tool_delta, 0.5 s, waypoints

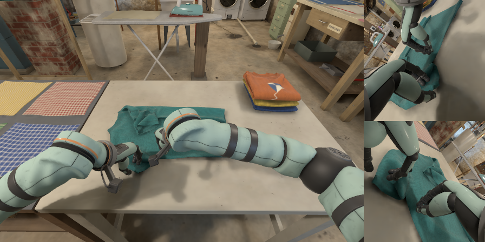R -52 427 309, 0 100 0, -50 0 87, 0, tips 13 36 105, 18 44 105, 3 41 105. L -139 427 255, 0 100 0, -42 0 -91, 22, tips 13 -22 105, 18 -56 105, 3 -57 105. Base. Head 0 28. Camera 451, 0 70 72, 100 0 0

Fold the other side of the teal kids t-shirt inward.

R501500513500500500501t502515494i499490496m501494497 L501500514500500499501t500500500i500500500m500500500 B500500500
